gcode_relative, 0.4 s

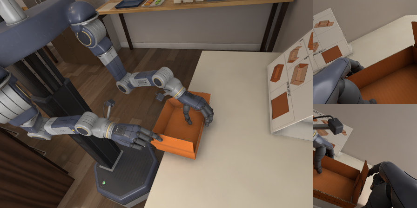R 429 -80 74, 58 21 -78, 81 -10 58, 58, tips 15 -3 124, 15 97 125, 6 44 74, -10 40 66, -22 39 59. L 571 72 26, 24 -28 -93, -97 2 -26, 57, tips 16 -11 124, 21 -82 125, 4 -83 125, -12 -84 122, -27 -85 109. Base. Camera 661 -337 600, -38 59 -72, 91 36 -19

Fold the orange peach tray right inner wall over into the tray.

T1 G91 G1 X1.3 Y3.3 Z-1.7 A3.2 B-0.3 C-4.1 S59.8
T1 M100 (index) 0.3 2.1 1.0
T2 G91 G1 X0.1 Y-0.5 Z0.0 A0.0 B0.0 C0.0 S59.8
